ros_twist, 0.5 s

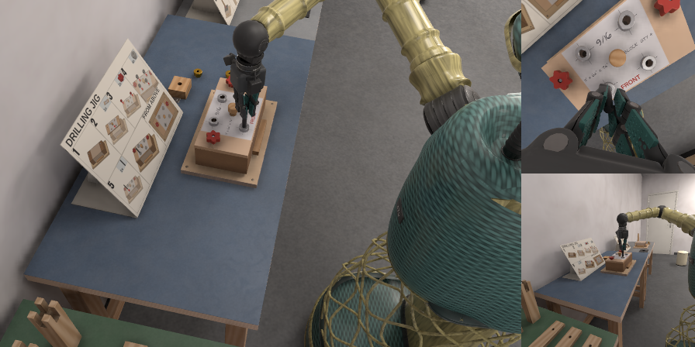R 600 -305 193, 0 0 -100, -85 -53 0, 14. Base. Camera 560 636 1115, -2 -61 -79, -99 -7 7

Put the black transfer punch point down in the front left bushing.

twist: {linear: {x: 0.000, y: 0.000, z: 0.001}, angular: {x: 0.00, y: 0.00, z: 0.00}}
gripper: {position: 0.058}
cmd_vel: {linear: {x: 0.000, y: 0.000}, angular: {z: 0.000}}
